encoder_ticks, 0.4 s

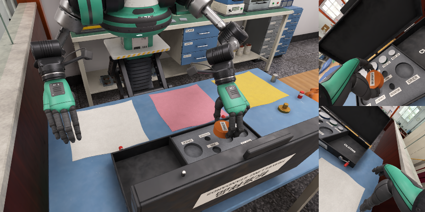R joints -6 35 20 131 38 -86 9, 409 -346 129, 0 1 -100, 100 0 0, 96, tips 15 -12 123, 21 106 124, 4 106 125, -13 107 122, -28 104 102. L joints 58 28 -58 93 29 -77 50, 582 74 107, 1 0 -100, -100 4 -1, 52, tips 15 -13 124, 24 -79 125, 7 -79 125, -10 -43 56, -22 -42 51. Torso joints 281. Base. Camera 925 -301 546, -72 33 -61, 41 91 1
1979,2444,2277,3534,2484,1072,2154,96,15,-12,123,21,106,124,4,106,125,-13,107,122,-28,104,102,2705,2366,1383,3106,2379,1170,2621,52,15,-13,124,24,-79,125,7,-79,125,-10,-43,56,-22,-42,51,281,0,0,2048

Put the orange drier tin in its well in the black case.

1979,2443,2277,3534,2484,1072,2154,96,15,-12,123,21,106,124,4,106,125,-13,107,122,-28,104,102,2725,2236,1336,3025,2325,1158,2665,37,16,-26,122,23,-72,125,6,-72,123,-10,-43,56,-21,-41,52,281,0,0,2048
